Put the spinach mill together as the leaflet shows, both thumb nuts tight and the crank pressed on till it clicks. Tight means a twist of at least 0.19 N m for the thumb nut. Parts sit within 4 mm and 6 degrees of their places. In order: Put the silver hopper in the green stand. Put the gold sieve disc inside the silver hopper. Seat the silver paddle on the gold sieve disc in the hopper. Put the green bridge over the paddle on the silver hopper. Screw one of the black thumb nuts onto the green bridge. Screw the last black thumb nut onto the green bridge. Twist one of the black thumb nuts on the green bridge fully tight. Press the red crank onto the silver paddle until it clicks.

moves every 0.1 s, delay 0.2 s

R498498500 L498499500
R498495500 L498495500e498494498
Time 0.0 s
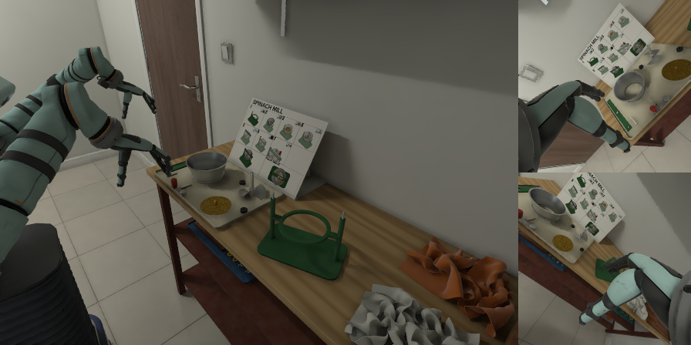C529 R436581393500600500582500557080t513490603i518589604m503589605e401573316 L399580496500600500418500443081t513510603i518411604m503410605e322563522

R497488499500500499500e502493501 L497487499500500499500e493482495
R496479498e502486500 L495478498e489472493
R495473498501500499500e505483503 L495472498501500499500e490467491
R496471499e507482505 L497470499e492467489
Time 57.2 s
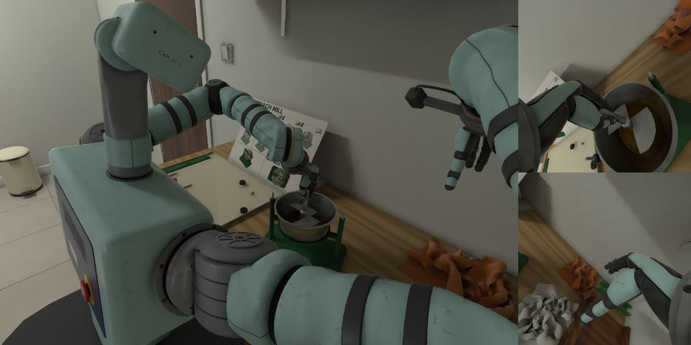C529 R580556352500600500576500565080t513490603i518589604m503589605e551548272 L531606411500600501435501424004t512471604i517454606m504456604e471553452

hold
hold
hold
hold
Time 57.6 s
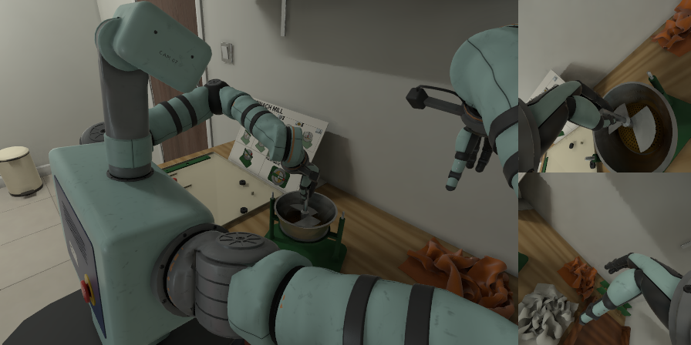C529 R580556351500600500576500565080t513490603i518589604m503589605e552548272 L531606411500600501436501423004t512471605i517454606m504456604e470553452

L499498500500505499500
L498498500500510499500
L498498500500514500500
L498498500500516500500
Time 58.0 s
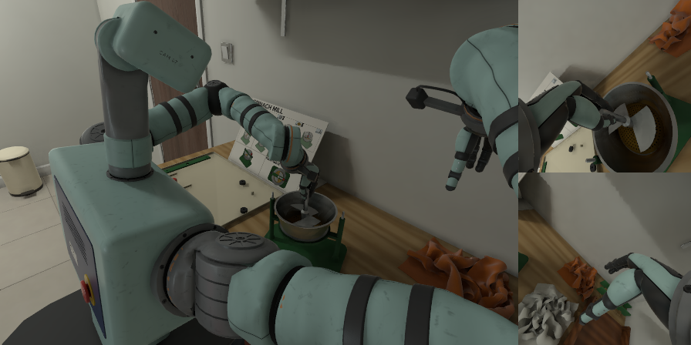C529 R580556351500600500576500565080t513490603i518589604m503589605e552548272 L531606412500600501432501427004t512471605i517454606m504456604e470554453

L498498500500517499500
L498498499500517499500e491522511
L498499500500517500500
L498499500500517500500
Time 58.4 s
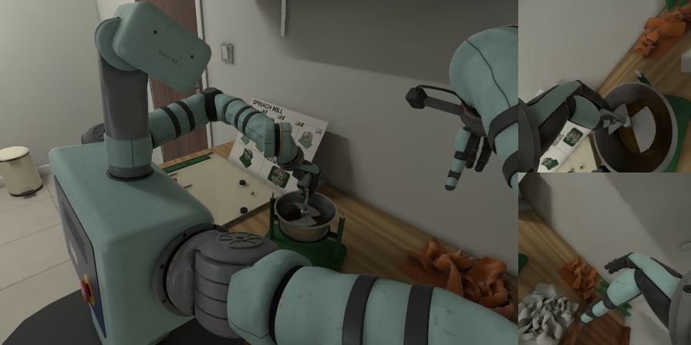C529 R580556352500600500576500565080t513490603i518589604m503589605e552548272 L531606411501600502416502446004t512471605i517454606m504456604e466560458

L498498499500517500500
L498498499500517500500
L499498500500517499500
L498498500500517499500
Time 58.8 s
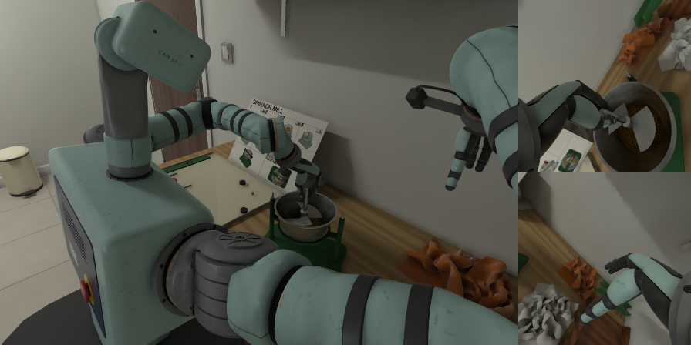C529 R580556352500600500576500565080t513490603i518589604m503589605e551548272 L531606411501600502405501470004t512471605i517454606m504456604e462568462

L498498500500517500500
L498499500500517500500
L498499499500516499500
L498498499500514499500
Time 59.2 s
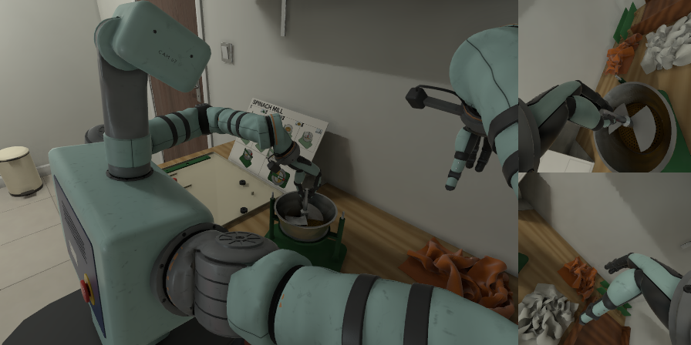C529 R580556352500600500576500565080t513490603i518589604m503589605e551548272 L531606411502600501400502496004t512471605i517454606m504456604e458573465

L499498500500511500500
L499498500499507500500
L498498500499504500500
hold
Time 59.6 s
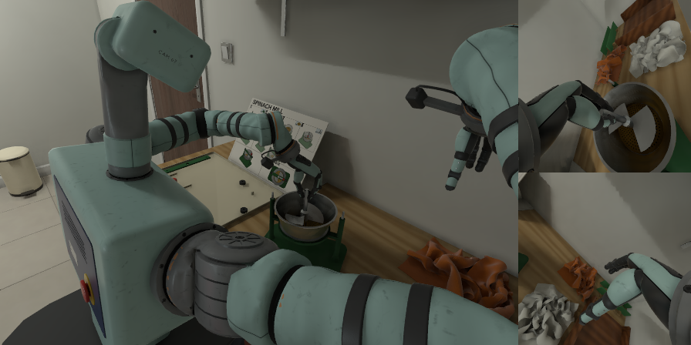C529 R580556352500600500576500565080t513490603i518589604m503589605e551548272 L531606411503600501401502515004t512471605i517454606m504456604e456577466

hold
hold
hold
hold
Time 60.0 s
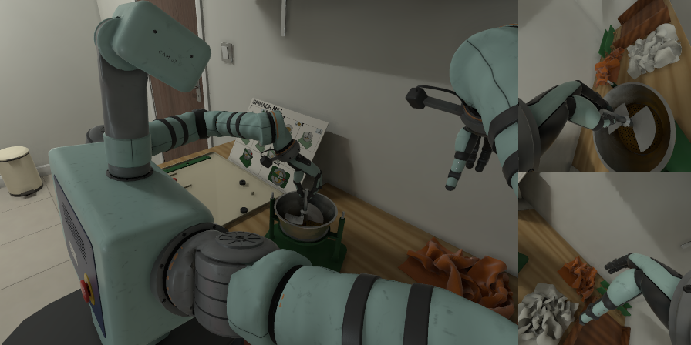C529 R580556352500600500576500565080t513490603i518589604m503589605e551548272 L531606411503600500402502518004t512471605i517454606m504456604e455578466

Li500513495m500504497
hold
hold
L500502500501500500500
L501505500502500500500
